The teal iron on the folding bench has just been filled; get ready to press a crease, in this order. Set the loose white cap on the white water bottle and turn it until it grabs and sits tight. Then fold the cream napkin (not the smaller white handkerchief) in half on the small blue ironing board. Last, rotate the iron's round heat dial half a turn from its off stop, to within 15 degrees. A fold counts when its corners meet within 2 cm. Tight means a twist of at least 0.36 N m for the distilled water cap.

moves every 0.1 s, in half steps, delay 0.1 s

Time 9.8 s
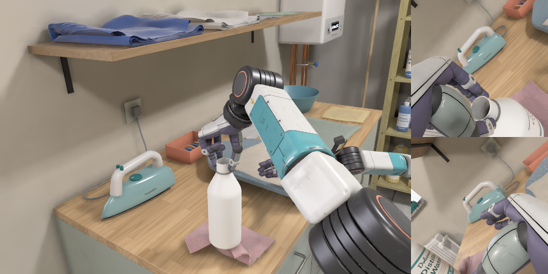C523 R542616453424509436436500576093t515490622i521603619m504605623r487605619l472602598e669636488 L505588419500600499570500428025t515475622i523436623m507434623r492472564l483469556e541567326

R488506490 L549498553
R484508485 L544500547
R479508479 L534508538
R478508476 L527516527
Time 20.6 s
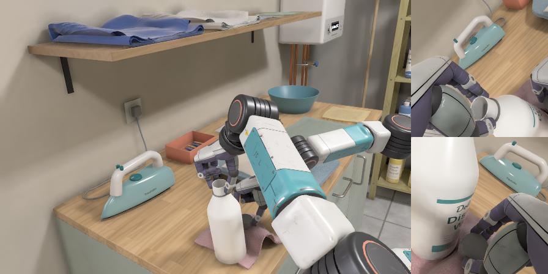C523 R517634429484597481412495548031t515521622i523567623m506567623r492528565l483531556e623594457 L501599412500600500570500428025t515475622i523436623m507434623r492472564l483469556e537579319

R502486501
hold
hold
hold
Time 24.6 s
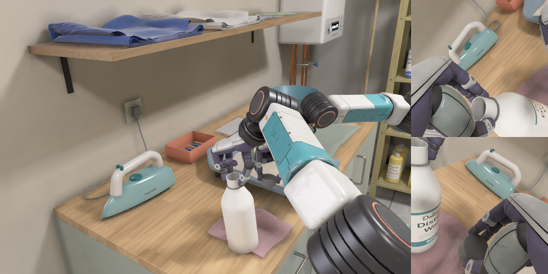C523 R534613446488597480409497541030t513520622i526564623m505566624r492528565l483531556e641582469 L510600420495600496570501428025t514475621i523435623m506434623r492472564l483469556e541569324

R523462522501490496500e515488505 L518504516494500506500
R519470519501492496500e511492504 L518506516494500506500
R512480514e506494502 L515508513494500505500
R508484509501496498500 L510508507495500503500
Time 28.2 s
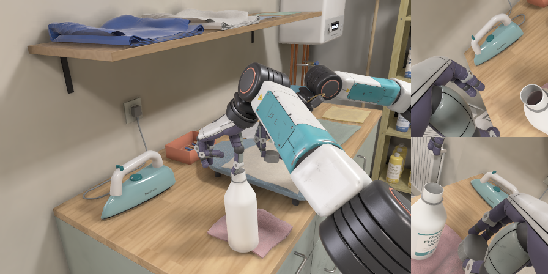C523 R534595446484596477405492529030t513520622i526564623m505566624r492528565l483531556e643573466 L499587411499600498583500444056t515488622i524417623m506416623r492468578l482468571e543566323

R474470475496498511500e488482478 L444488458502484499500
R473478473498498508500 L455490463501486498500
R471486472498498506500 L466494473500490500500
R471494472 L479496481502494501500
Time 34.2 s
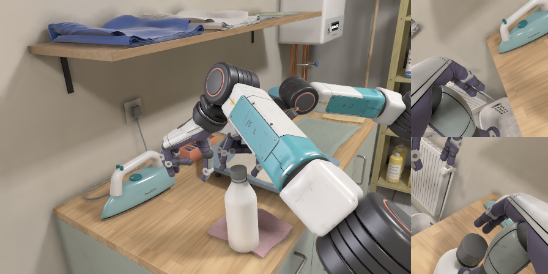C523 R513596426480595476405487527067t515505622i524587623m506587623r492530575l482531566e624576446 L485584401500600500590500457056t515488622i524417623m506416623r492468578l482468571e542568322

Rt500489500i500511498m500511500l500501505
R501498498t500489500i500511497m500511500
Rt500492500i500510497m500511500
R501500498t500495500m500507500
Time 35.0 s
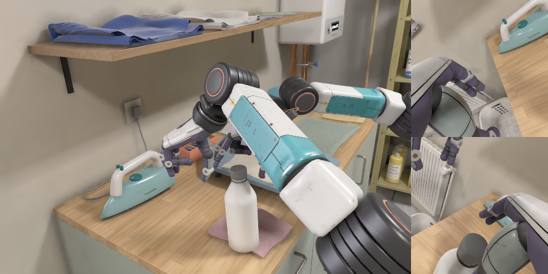C523 R513596426480595476405487527093t515490622i524604619m506605623r491531578l482532570e624576446 L485584401500600500590500457056t515488622i524417623m506416623r492468578l482468571e542568322

hold
L502500501
R502498501
R502494501
R504490501
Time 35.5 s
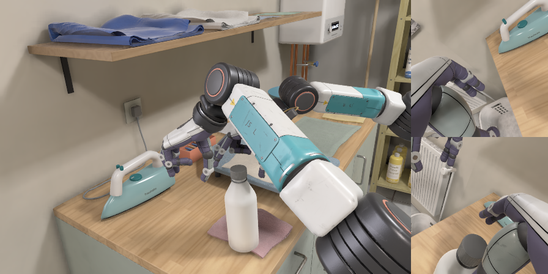C523 R513596426480595476405487527093t515490622i524604619m506605623r491531578l482532570e624575446 L485584401500600500590500457056t515488622i524417623m506416623r492468578l482468571e542568322

R506482506498500499500
R512474514496500501500
R524472524490504505500 L502498501500498500500
R537478536483506507500 L505496504500494500500
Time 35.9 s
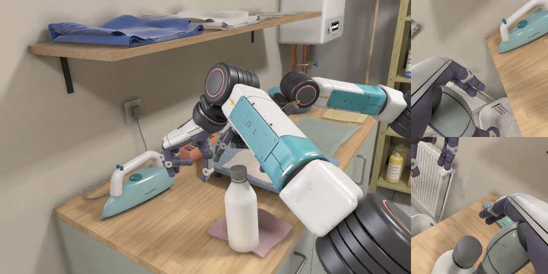C523 R514592428480595475405487527093t515490622i524604619m506605623r491531578l482532570e625575446 L485584401500600500590500457056t515488622i524417623m506416623r492468578l482468571e542568322

R546490548474508509500 L512496508500486500500
R547502550469510513500 L515496511500480500500
R543516543467512513500 L519496514500474500500
R538528533467510513500e563526567 L524494518500468500500e525456527
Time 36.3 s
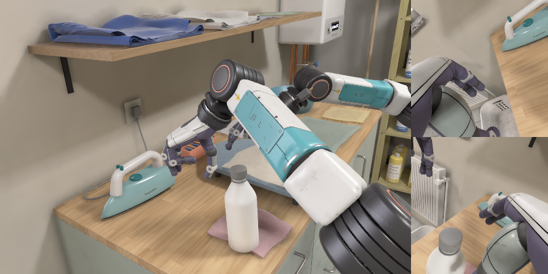C523 R522590437470587460408485536093t515490622i524604619m506605623r491531578l482532570e637575462 L487584403500600500594500466056t515488622i524417623m506416623r492468578l482468571e544565324

R530536524467510513500 L527494521500464500500
R527542521467512513500 L529494521500464500500
R523544520467512513500 L528498523500466500500e512470535
R522544517469510513500 L532502525501468498500e501482538
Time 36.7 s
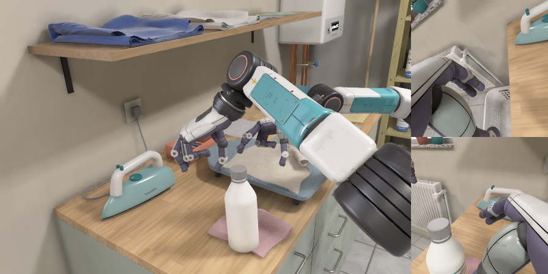C523 R529597442458571443413486547093t515490622i524604619m506605623r491531578l482532570e650582476 L493583407500600500600500491056t515488622i524417623m506416623r492468578l482468571e550555331

R522544515469510513500 L535504528499470498500e498486541
R522544515466512515500 L539504531499470498500e499486546
R515542507466512515500e525538522 L539504529499470498500e502482547
R504544495467510513500e506586527 L539506531499470498500e504484547
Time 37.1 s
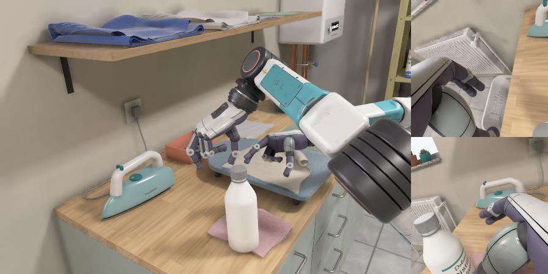C523 R533606445446550432419490558093t515490622i524604619m506605623r491531578l482532570e659588482 L500584413501600499599499516056t515488622i524417623m506416623r492468578l482468571e550551339

R491546487467510513500 L537508535499472498500e501490551
R483544482467512513500 L540508533499472498500e506488550
R477538478469512513500 L535504528499474498500e511484547
R480532477471510514500 L531504522499480498500e503492539
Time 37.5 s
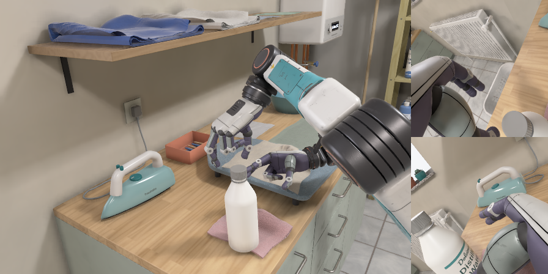C523 R532615443436526427424498565093t515490622i524604619m506605623r491531578l482532570e658614487 L509586420503600499593498537056t515488622i524417623m506416623r492468578l482468571e551548350

R484526483478508510500 L521504515501486498500e494502525
R488518486486506506500 L512502508501490498500e493506515
R495508490 Le496504507
R499502496498500501500
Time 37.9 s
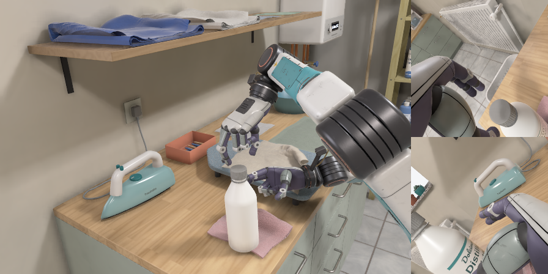C523 R528621439430509429429504570093t515490622i524604619m506605623r491531578l482532570e653637482 L514587424504600499587497549056t515488622i524417623m506416623r492468578l482468571e551548356

hold
L502500501
R500500500
Rr500500501
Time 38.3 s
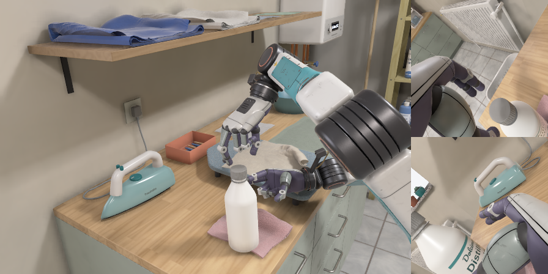C523 R528621439430508429429504570093t515490622i524604619m506605623r491531578l482532570e653638481 L514587424505600499587496549056t515488622i524417623m506416623r492468578l482468571e551548357

Ri499500500r499505515l500501506 L501498498
Ri498500500m499500500r497523535l496512524
Ri498500500m498500500r496556540l491538534
Ri498500500r497560527l490560523
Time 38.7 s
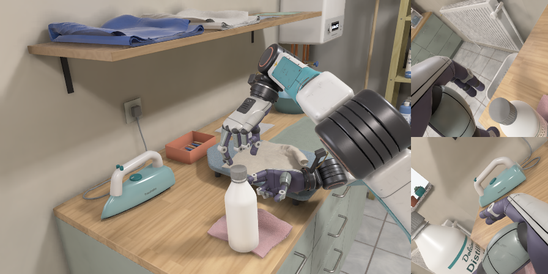C523 R528621439430508429429504570093t515490622i523604619m506605623r490537596l482534579e653638481 L514587424505600499587496549056t515488622i524417623m506416623r492468578l482468571e551548357

Rr499548507l493555505
Rr500525497l498532494
Rr500512496l500513494
R501498498r500505498
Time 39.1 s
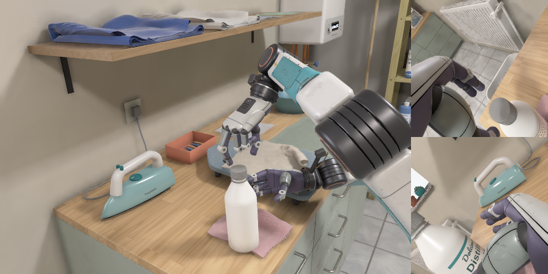C523 R528621439430508429429504570093t515490622i521604619m504605623r487601621l471597601e653638481 L514587424505600499587496549056t515488622i524417623m506416623r492468578l482468571e551548357

R492500491
R484500483
R475502473l500501500
R466504467
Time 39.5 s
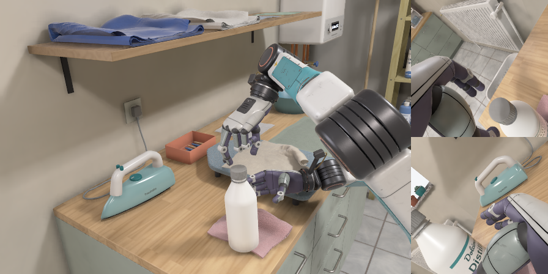C523 R525621436431508428429504570093t515490622i521604619m504605623r487606619l472601598e649639479 L514587424505600499587496549056t515488622i524417623m506416623r492468578l482468571e551548357

R466504462
R467502465
R469500472e469492480
R474500475e474480488
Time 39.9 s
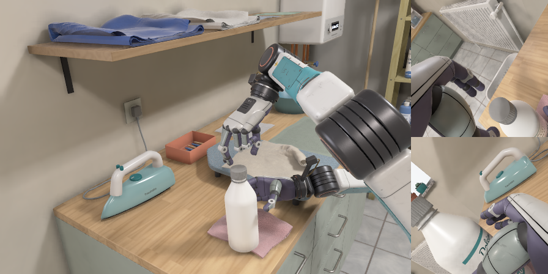C523 R519622430431508429429504570093t515490622i521604619m504605623r487606619l471602598e643641474 L514587424505600499587496549056t515488622i524417623m506416623r492468578l482468571e551548357

R483498480e481482492
R489500488e489488495
R495500494e494494498
R501498498500502500500e500498500
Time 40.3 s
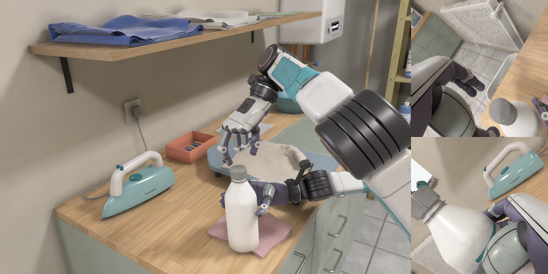C523 R514622426431508428429504570093t515490622i521604619m504605623r487606619l471602598e638637472 L514587424505600499587496549056t515488622i524417623m506416623r492468578l482468571e551548357

hold
hold
Rt500502500i500498501m500499500r500498500l500499501
Rt500505500i500496502m500495500r500495500l500497502
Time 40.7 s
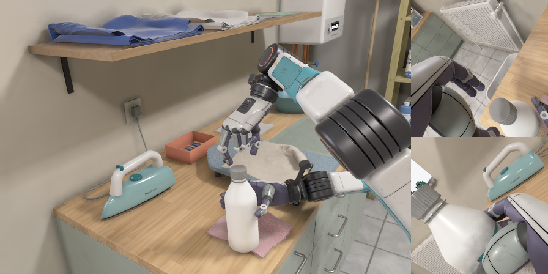C523 R514622425430508429429504570093t515490622i521604619m504605623r487606619l471602598e638637472 L514586424505600499587496549056t515488622i524417623m506416623r492468578l482468571e551548357

Ri500496501
Rt500504500i500496501m500495500r500495500l501497502
Rt500504500i500497501m500495500r500495500l501497502
Rt500504500i500501500m500495500r500495500l500496502
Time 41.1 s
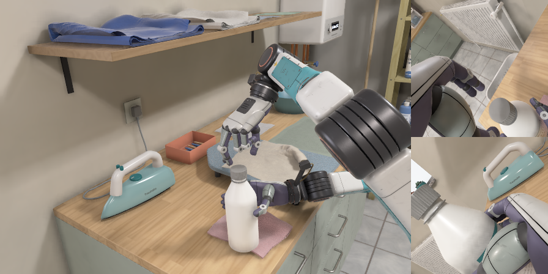C523 R514622425430508429429504570088t515495622i521598620m504599623r487599620l472598600e638637472 L514587424505600499587496549056t515488622i524417623m506416623r492468578l482468571e551548357

Rt500504500i500499500m500495500r500496500l500496502
Rt500504500i500497501m500495500r500496500l500496502
Rt500504500i500498501m500495500r500496500l500496502
Rt500504500m500495500r500496500l500496502
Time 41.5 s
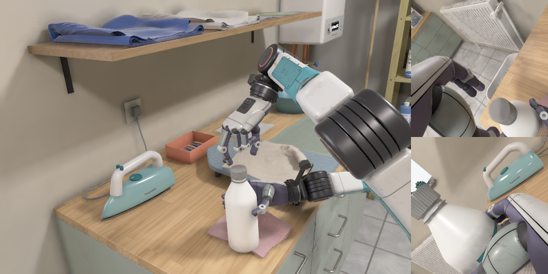C523 R514622425430508429429504570081t515500622i521597621m504594623r487594620l472594602e638637472 L514587424505600499587496549056t515488622i524417623m506416623r492468578l482468571e551548357

Rt500504500i500503499m500495500r500496500l500496502
Rt500506500i500497501m500498500l500499500
Rt501523499i500488502m500494500r500497500
Rt502539494i499479503m500489499r500495500
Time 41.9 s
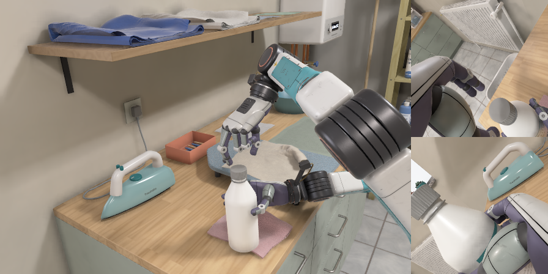C523 R514622425430508429429504570077t515502622i521598621m504591623r487591619l472589604e638637472 L514587424505600499587496549056t515488622i524417623m506416623r492468578l482468571e551548357

Rt503543492i499479502m500487499r501493500
Rt503544491i499478502m500485499l500499500
Rt503544490m500485498r501493500l501498501
Rr500493500
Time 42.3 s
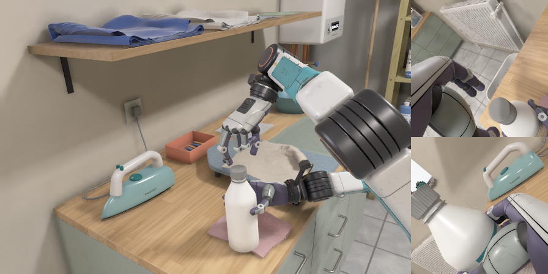C523 R514622425430508429429504570072t515504623i521594622m504589623r488590619l472590604e638637472 L514587424505600499587496549056t515488622i524417623m506416623r492468578l482468571e551548357

Rr500493500
hold
hold
R502500501 L499508504
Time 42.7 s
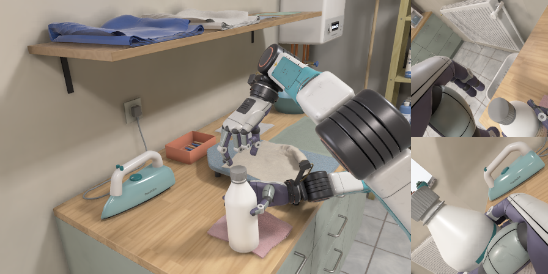C523 R514622425430508429429504570071t515504623i521593622m504589623r487589619l472588604e638637472 L514586424505600499587496549056t515488622i524417623m506416623r492468578l482468571e551548356

L496518505499500502500
L494528505
R500498500 L493534504498500501500
L496532501
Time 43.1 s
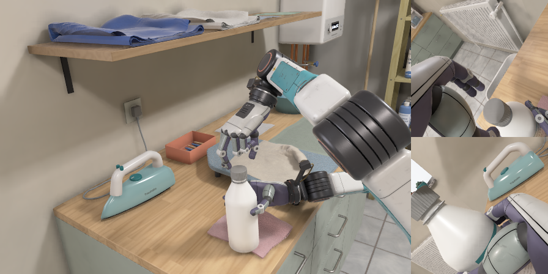C523 R514622425430508429429504570071t515504623i521593622m504589623r487589619l472588605e638637472 L513590425504600499587497549056t515488622i524417623m506416623r492468578l482468571e550548357

L500526500
L501520496
L501514496
L501506498
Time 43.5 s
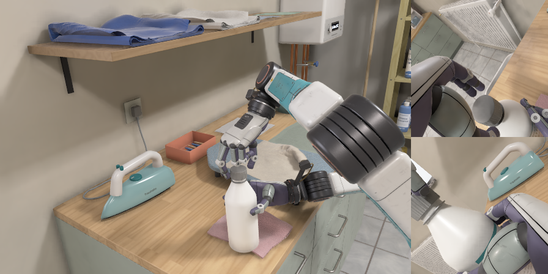C523 R514622425430508429429504570071t515504623i520592622m504588623r487589619l472588605e638637472 L512597425503600498587498549056t515488622i524417623m506416623r492468578l482468571e548550357

hold
hold
Rt502545489i500481501r500493500 Lt500498500i500503500m500503500
Lt500496500i500504500m500505500
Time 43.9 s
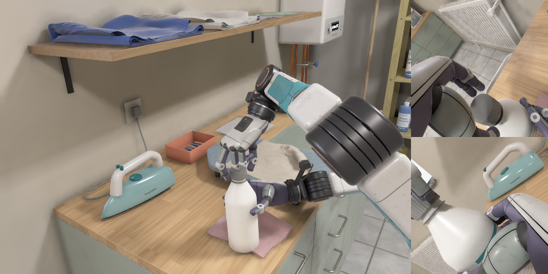C523 R514622425430508429429504570071t515504623i520592622m504588623r487589619l472588605e638637472 L512598425504600498587498549056t515488622i524417623m506416623r492468578l482468571e548550357

Li500504500
Li500504500m500505500
Rt502544489l500498501 Lt500498500i500505500m500504500
Lm500504500
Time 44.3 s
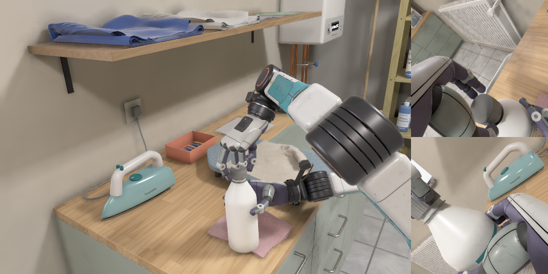C523 R514622425430508429429504570071t515504623i521592622m504589623r487589619l472588605e638637472 L512598425504600498587498549048t515484622i523421623m506422623r492468578l482468571e548550357

Lt500498500i500505500m500504500
Lt500498500i500505500m500504500
L502498499t500497500i500506500m500504500
Lt500496500i500506500m500504500
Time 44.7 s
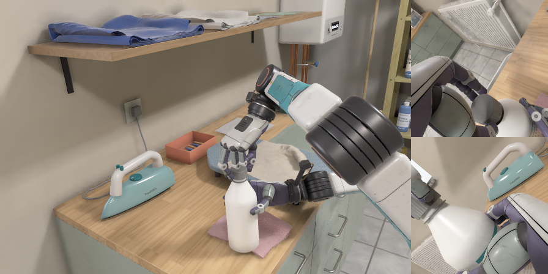C523 R514622425430508429429504571071t515504623i520592622m504589623r487589619l472587605e638637472 L513598425504600498587498549040t515482622i523427623m506427623r492468578l482468571e548550357

Lt500496500i500506500m500504500
Lt500501500i500501500m500504500
L499500498m500504500
Lt501494499i499507499m500501500
